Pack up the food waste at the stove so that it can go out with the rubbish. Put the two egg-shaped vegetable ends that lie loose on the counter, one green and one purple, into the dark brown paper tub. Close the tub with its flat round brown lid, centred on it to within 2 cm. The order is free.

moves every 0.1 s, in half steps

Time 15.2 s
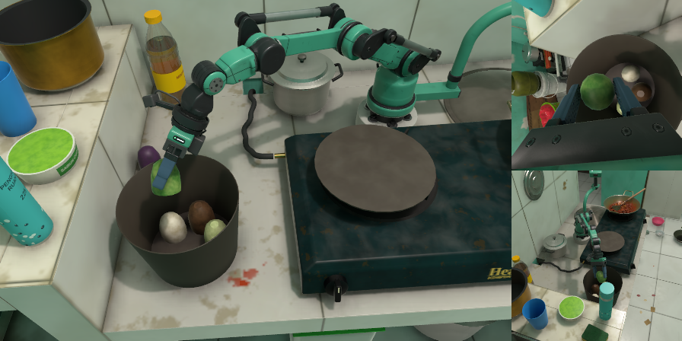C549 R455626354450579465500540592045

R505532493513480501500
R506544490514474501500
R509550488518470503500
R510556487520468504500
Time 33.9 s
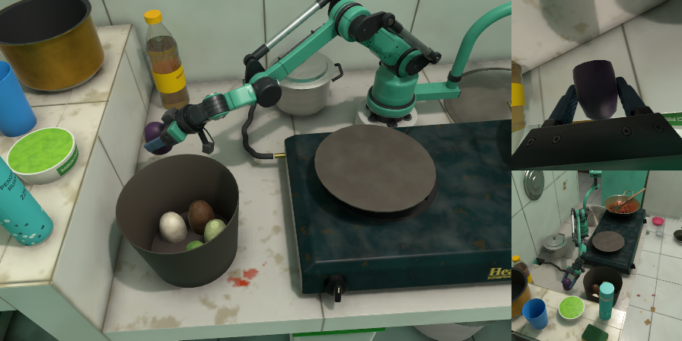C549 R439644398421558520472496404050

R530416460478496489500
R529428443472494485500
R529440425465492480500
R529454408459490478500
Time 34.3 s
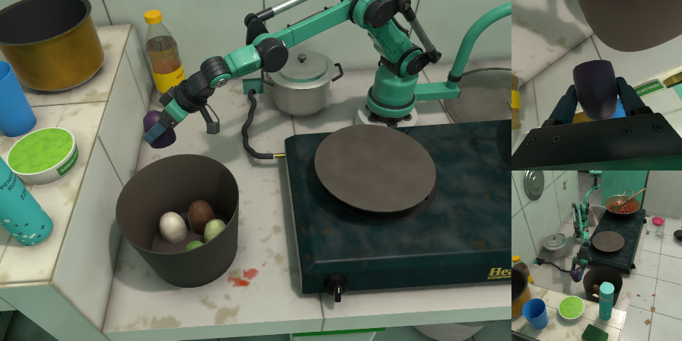C549 R446628386429570504475479406050

R527472403457488479500
R525484398454488476500
R523490402454488476500
R524498404456488476500
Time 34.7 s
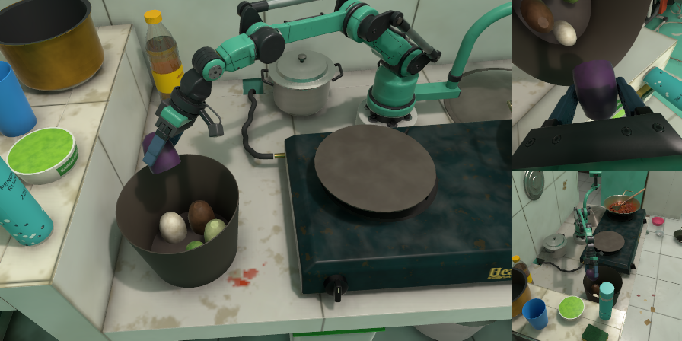C549 R452624362445578469476450417050

R523504412459490478500
R519506428467492481500
R515508446476494484500
R508506473488496493500
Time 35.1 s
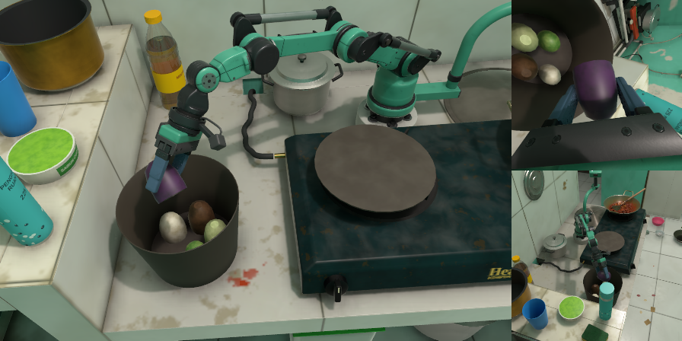C549 R456625349457576450472437428050

R503502493
hold
hold
R498536499505498493500
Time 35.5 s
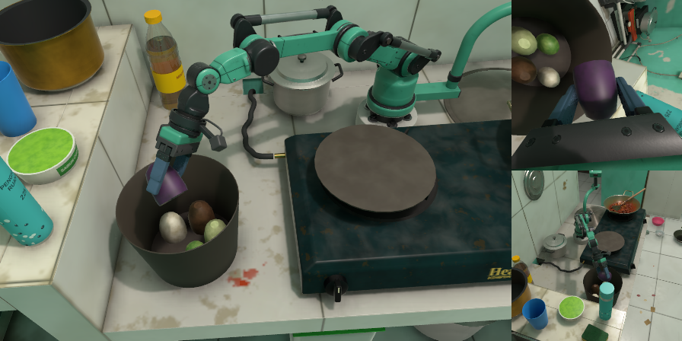C549 R456626348458575450473437428050

R496574499509496488500
R496596499509496488500
R498604499509498488500
R499602497506498490500
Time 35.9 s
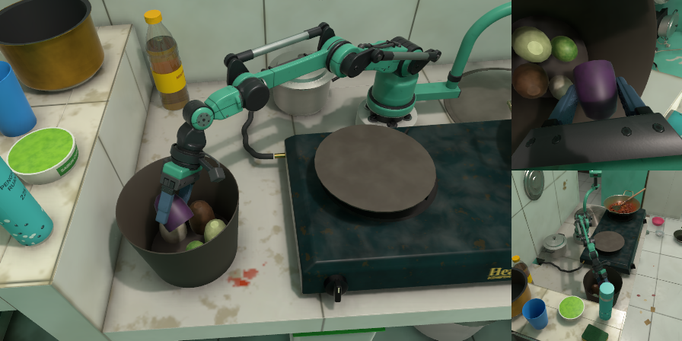C549 R456647348466582454469444423050

R497596497505498493500
R496576499
R498556499503500499500
R498540499
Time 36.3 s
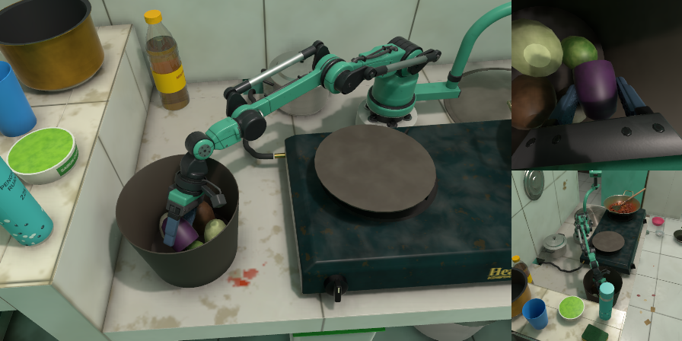C549 R455662347468584455468446422050

R498530499501500498514
R500516500
hold
R500502500
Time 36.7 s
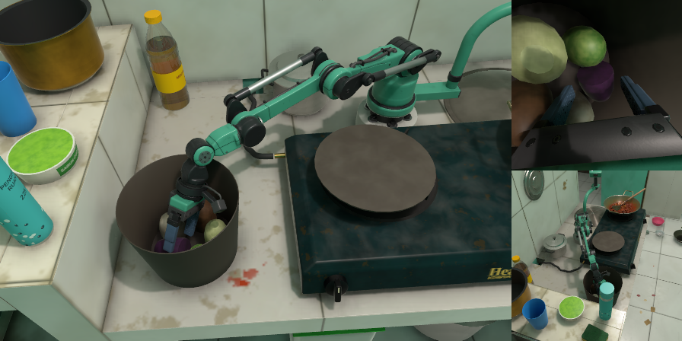C549 R455665347469584455468447422064

hold
hold
hold
hold
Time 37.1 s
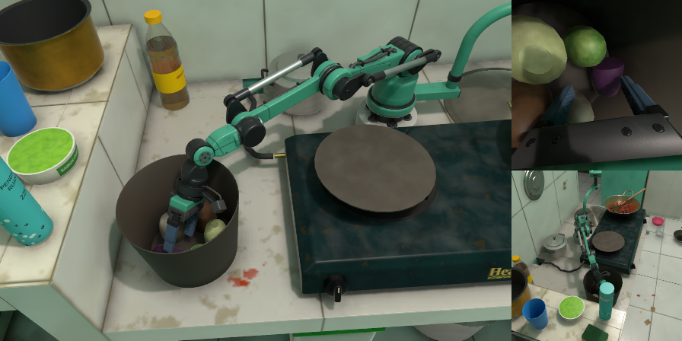C549 R455665347469584455468446422064

R509466505507488503500
R518434509515476506500
R532416512522466511500
R544412515525458514500
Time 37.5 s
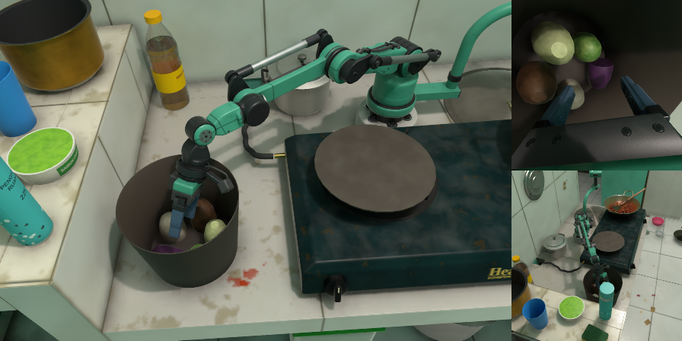C549 R460651349472587460488456411064

R557414518530452518500
R566424519531452520500
R576434521530450522500
R584442522529448524500
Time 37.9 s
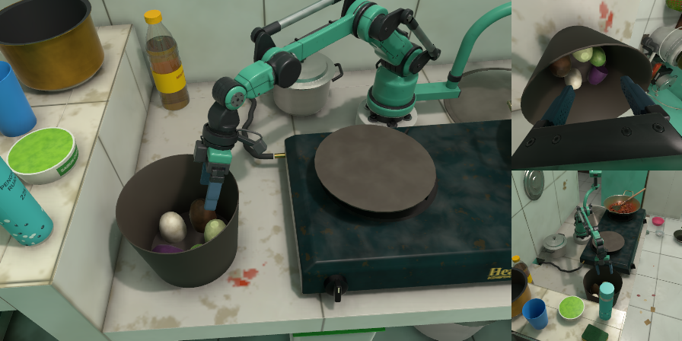C549 R475635354471591470527478406064

R590452522529450524500
R594462524527452523500
R596470524525454525500
R598478525523454524482
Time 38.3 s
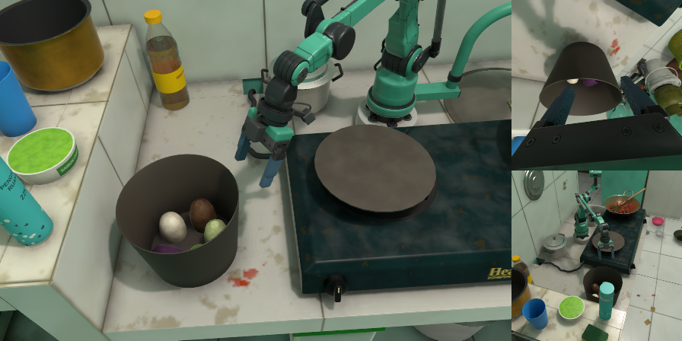C549 R493628358464590475557500418064

R599484526522456521500
R599490526520460521500
R598496525518464520500
R601502526518462520500
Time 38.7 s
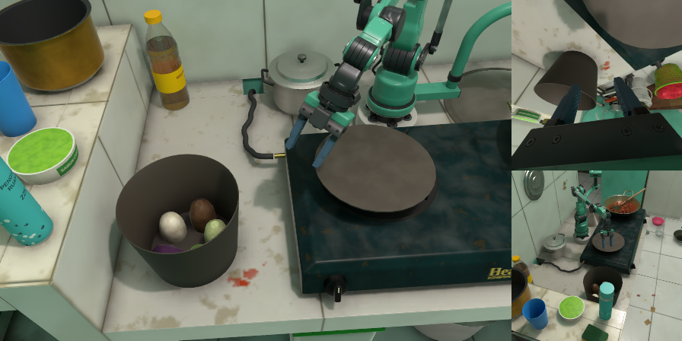C549 R517625365456587477579525445046

R598506525516464519500
R599508526514466518500
R598512525515466517500
R601516528514466518500
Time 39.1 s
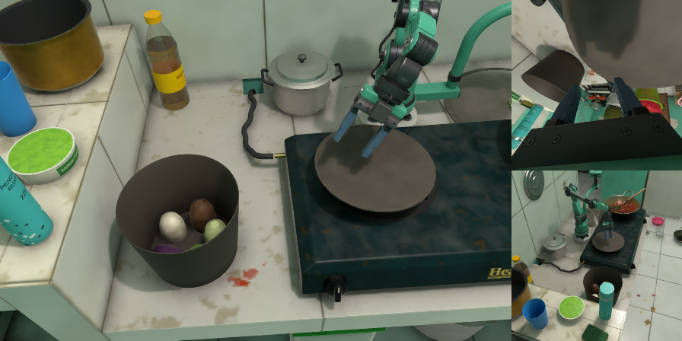C549 R538628371450583474586542471046

R599518528514466518500
R599520528514464518500
R599524528515464521500
R595528526515464523500
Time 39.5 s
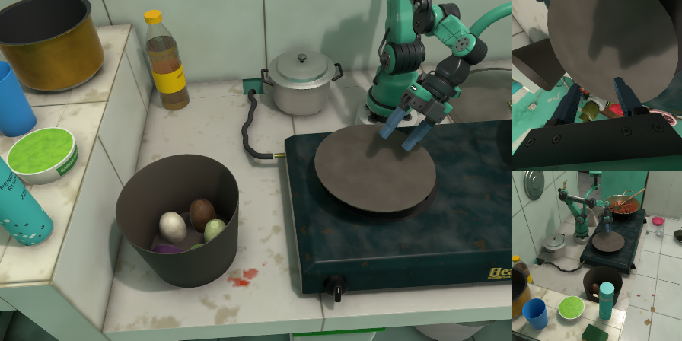C549 R560632377445577469582558499046

R594530524513458527500
R592530523514452529500
R576526519511452532500
R558524512508454535500
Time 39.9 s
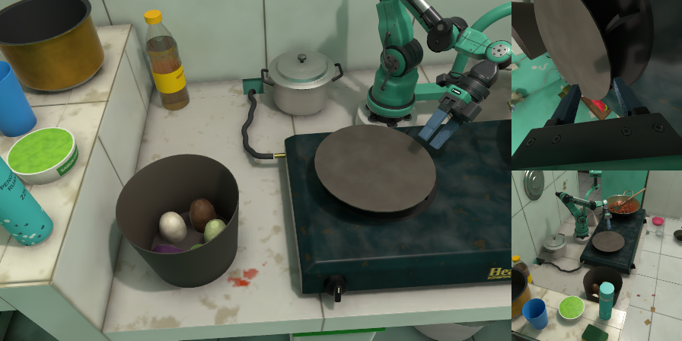C549 R577638381441567455560574530046

R535516503504462529500
R516508498503472520500
R505504498500484511500
hold
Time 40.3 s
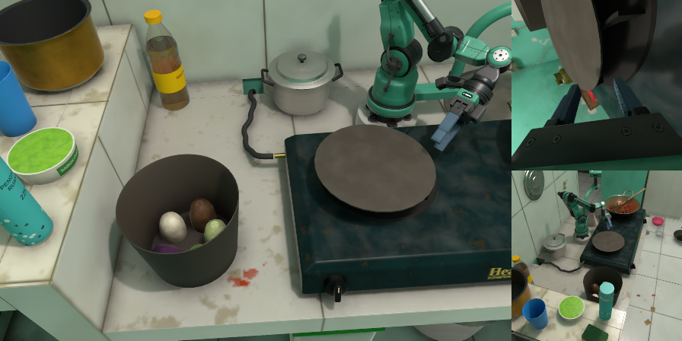C549 R580640381441559445543581540046

hold
hold
R484514485
R470528473503500499500
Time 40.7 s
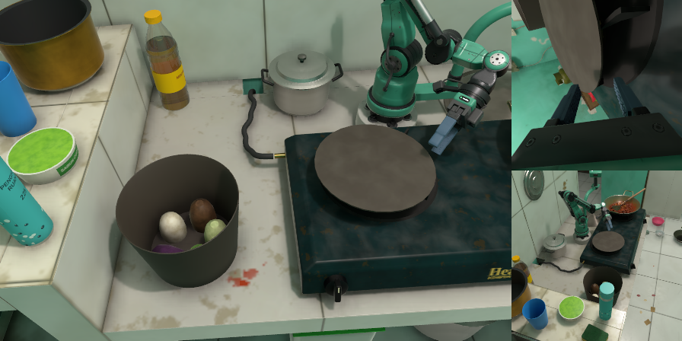C549 R578642379441559445543581540046

R470528473
R480520479
R489510489
hold
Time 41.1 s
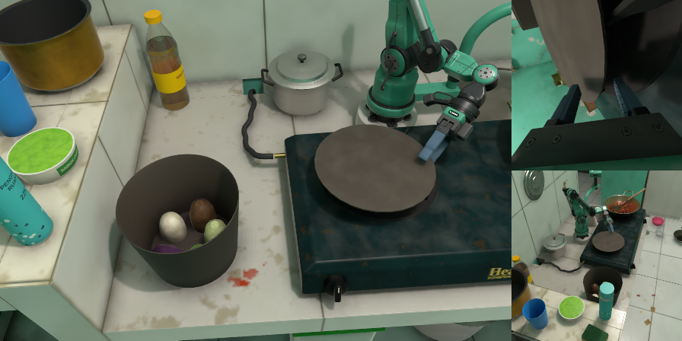C549 R574646376441560445544580541046

hold
R500500500500500500472
hold
hold
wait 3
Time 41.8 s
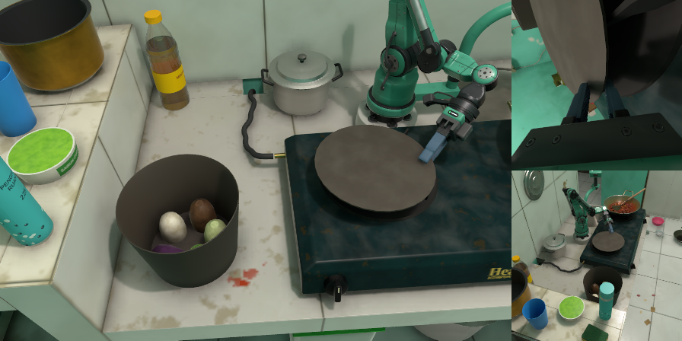C549 R574646376441560445544580541020

hold
hold
hold
hold
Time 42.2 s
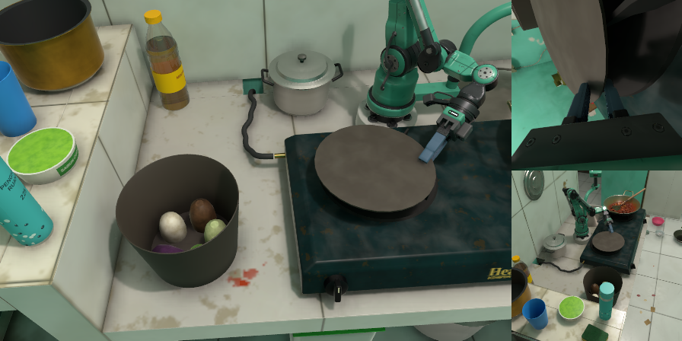C549 R574646376441560445543580541019

R499496497497500503490
R497490497495500507490
R495484496494500510491
R493474495490500513500
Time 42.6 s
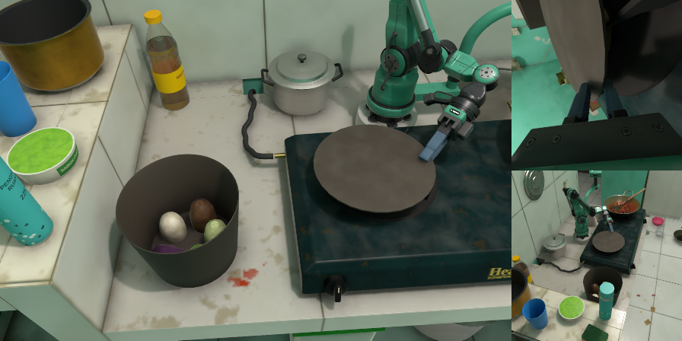C549 R573644375439555443540583538017

R492458493481500522483
R490440492473500530500
R492428493469500535500
R495424496467500535500
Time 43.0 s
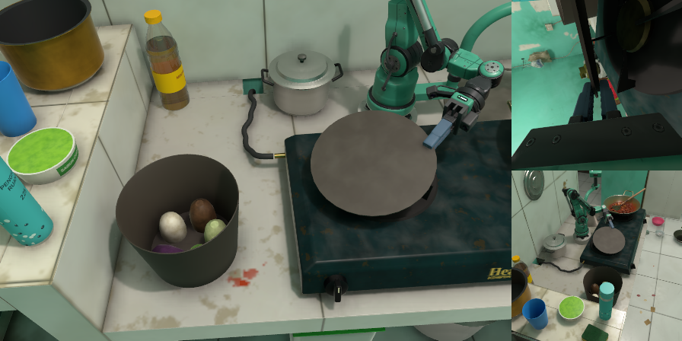C549 R572632374430531436521595522009

R501428498469500531500
R500438494473500526500
R490452475480502518500
R477466455487506512500
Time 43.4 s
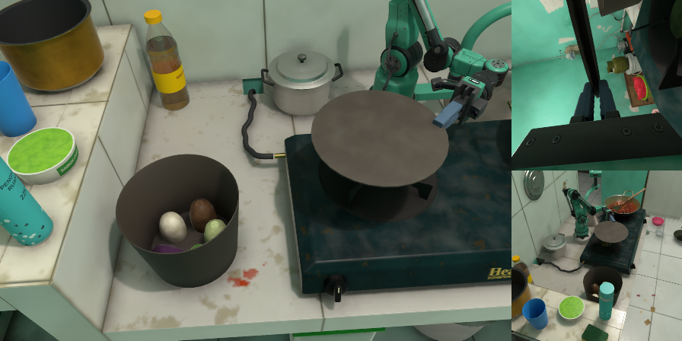C549 R571618371426504433503600503008

R457480434493510506500
R437490420497512501500
R420496420500512500500
R412500429500512500500
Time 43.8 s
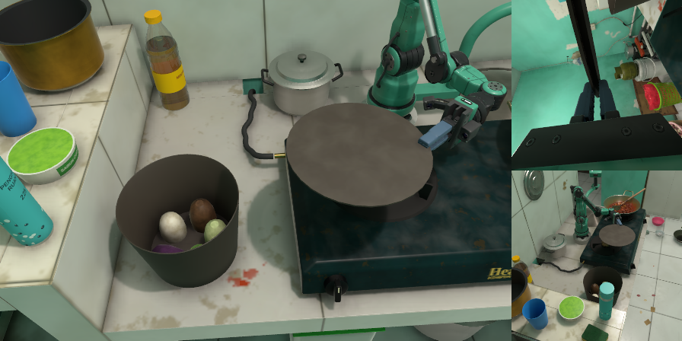C549 R558615355421499439500600499008

R404504439501510498500
R394506448501510498500
R391506460500510500500
R386508469500510500500
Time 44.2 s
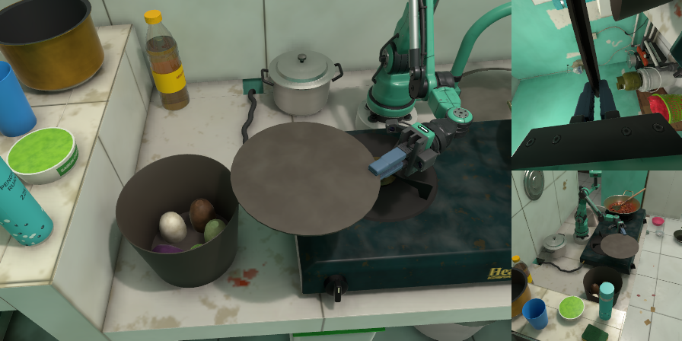C549 R539616344417500445500600500008

R387510482501510498500
R381512490501510498500
R382516499500510500500
R386522507501508498500
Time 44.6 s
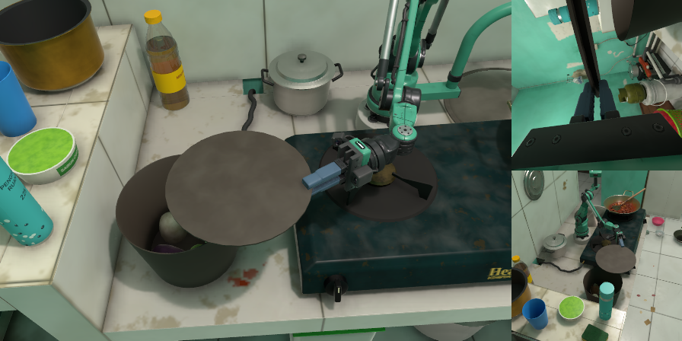C549 R510618341412500452500600500008

R397534516501508496500
R406544521502508494500
R428546519502506494500
R454538514502502494500
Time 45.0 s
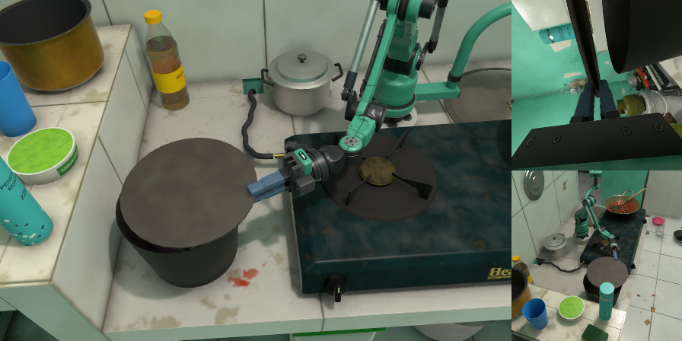C549 R491627345410503456503600501008

R477522508
hold
hold
R500500500
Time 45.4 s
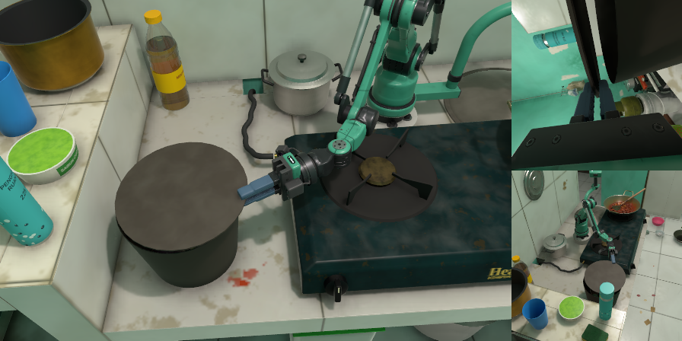C549 R488630346410505456504600502008

hold
hold
hold
hold
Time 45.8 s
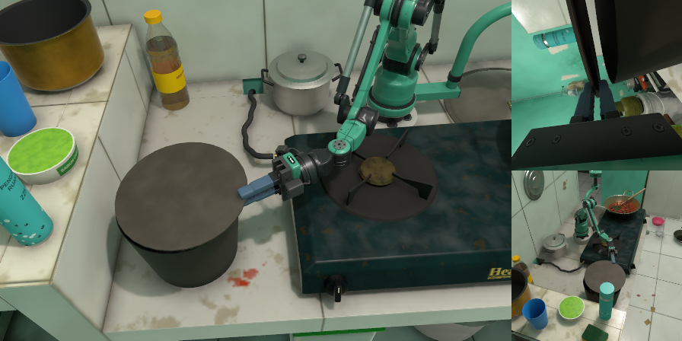C549 R488630346410505456504600502008

hold
hold
R502512501
R502524501
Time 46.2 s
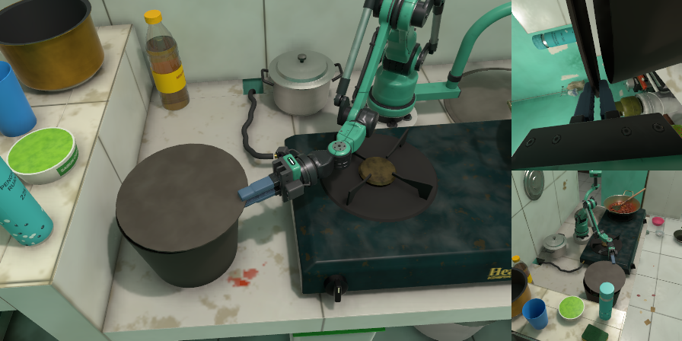C549 R488631346410505456504600502008

R502526501
R500522500500502500540
R500512500500502500540
R500504500502500501540
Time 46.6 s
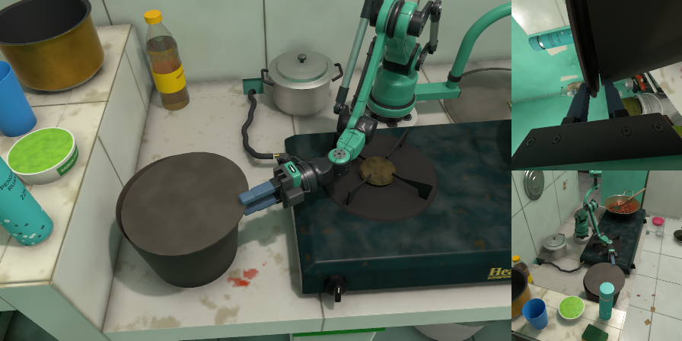C549 R488635346410504457504600501020

R500500500502500501540
R500500500500500500534
hold
hold
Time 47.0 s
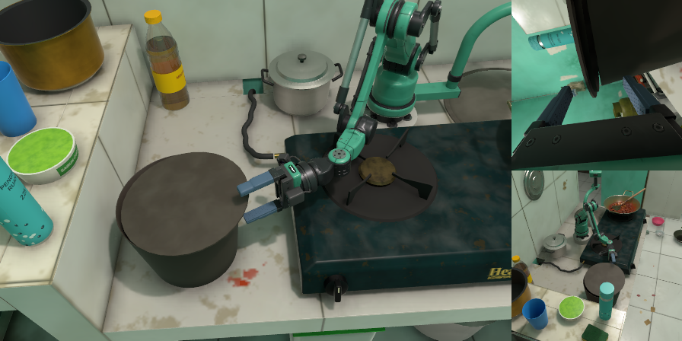C549 R488635346410504457504600502076

hold
hold
hold
R500504506505500487500
R498510510512500475500
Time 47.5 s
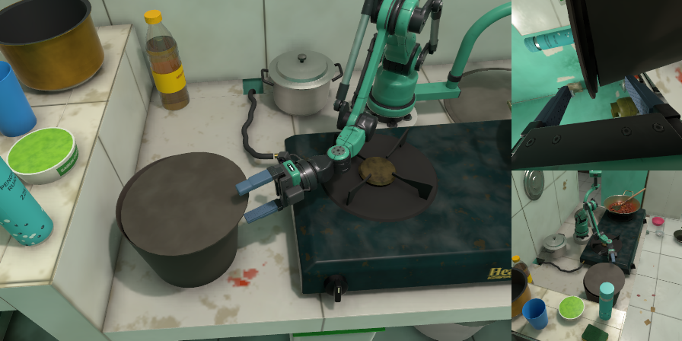C549 R488636347410511457510599504076

R499516513517500466500
R501520515519500462500
R501524513515500467500
R501526509512498475500
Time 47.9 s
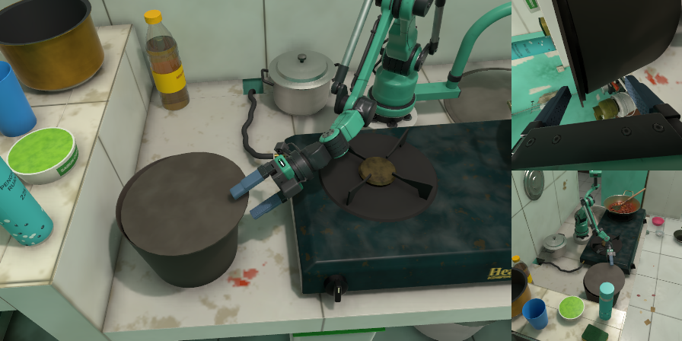C549 R488640349416537460534593516076

R500524506508498484500
R498520506504500491500
R492512503
R487504501
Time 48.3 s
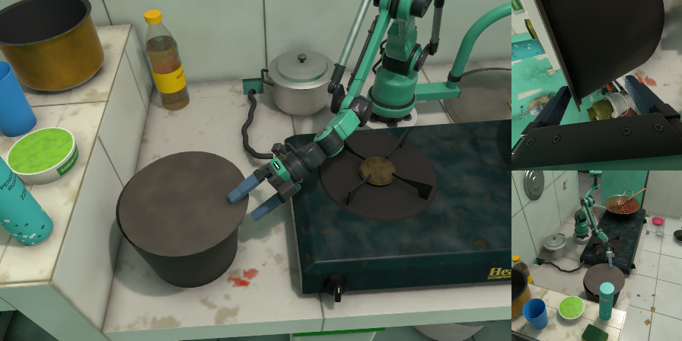C549 R487643350419543460539590519076

R484502502
R484502502
R482502502
R482502502
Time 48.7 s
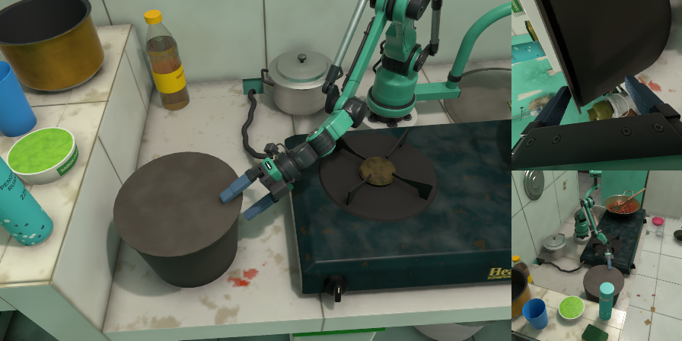C549 R484644351419543460539590519076

R489506502
R496510500
R497510501
hold
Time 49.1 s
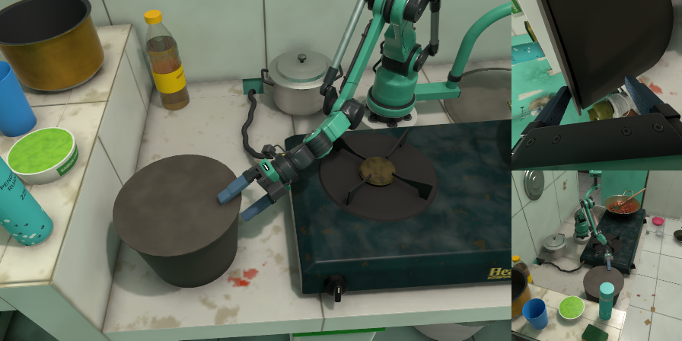C549 R483645351419543460539590518076

hold
hold
hold
R516472498
R536440495
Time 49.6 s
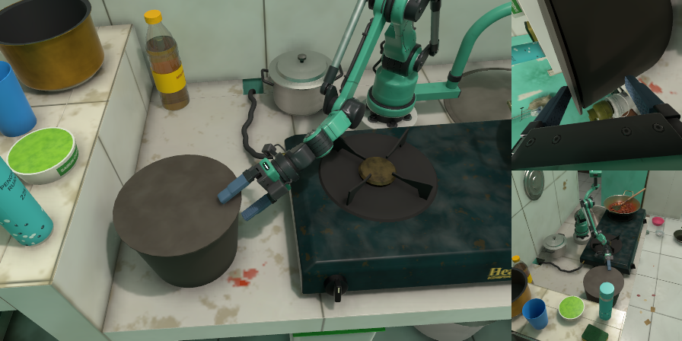C549 R484643351419543460539590519076

R557426490
R569430488
R562446490
R548462493
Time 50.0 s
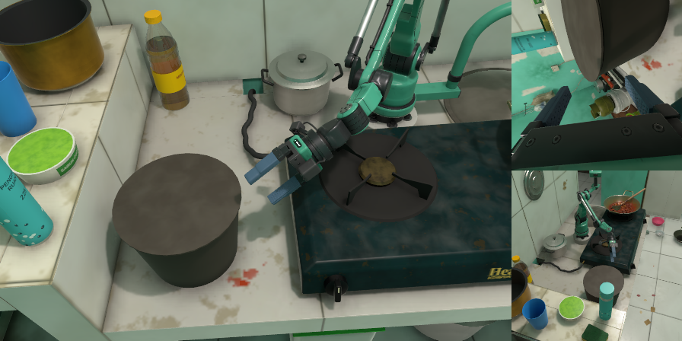C549 R497628349419544461540590519076

R523480496
R507492498
hold
hold
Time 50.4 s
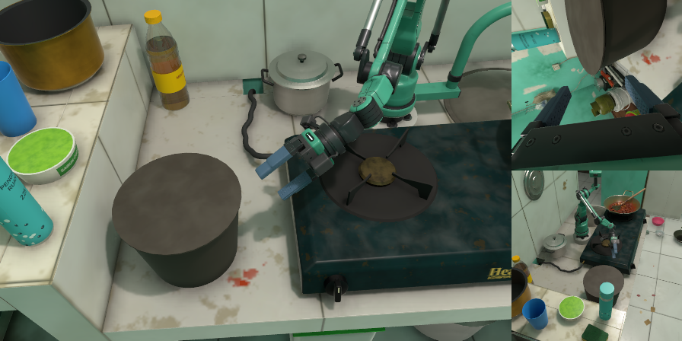C549 R500625348419544461539590519076

R477512482500512500500
R454526465500524500500
R441534453500530500500
R435536451500534500500
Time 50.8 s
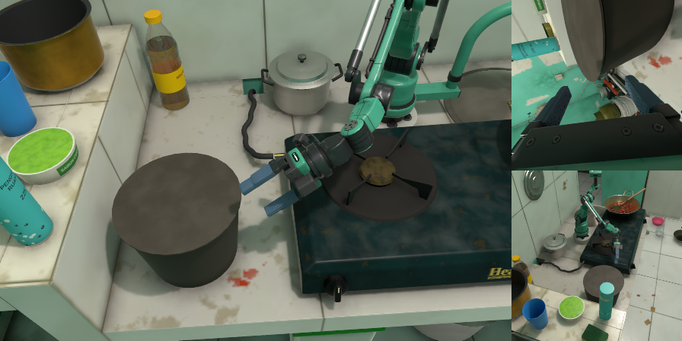C549 R492630342414544473542590513076

R433540451500536500500
R438542455500534500500
R448540463500528500500
R460538471500522500500
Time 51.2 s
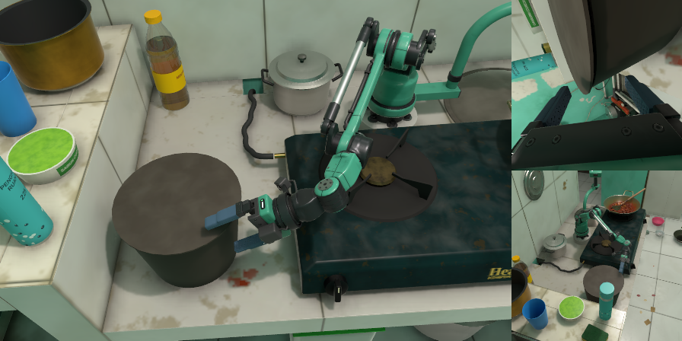C549 R479639332410544495544590502076

R476530484500514500500
R488522493500508500500
R494512500500504500500
R495504507
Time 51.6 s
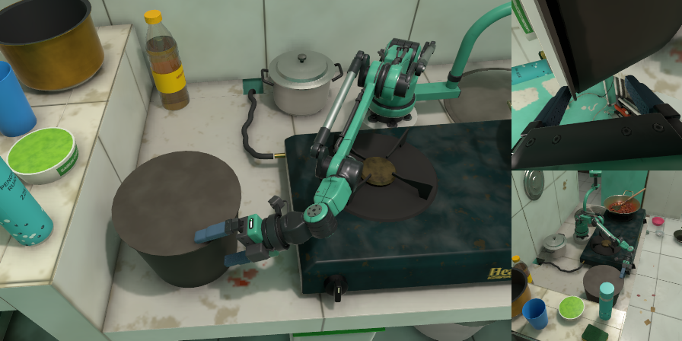C549 R475643330410543502543590499076

R496502509
R498502510
R499506508
R499510504
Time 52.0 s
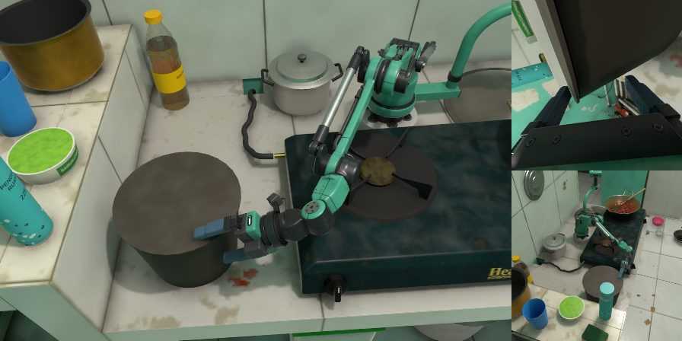C549 R475644332410544502544590499076

hold
R500504500
hold
hold
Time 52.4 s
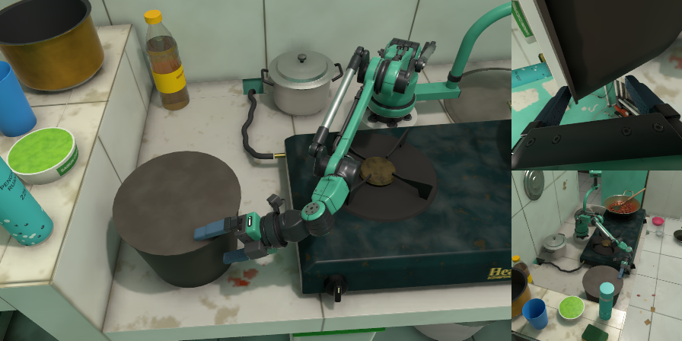C549 R475645332410543502543590499076

R503470493
R505440487
R507438481
R508450479
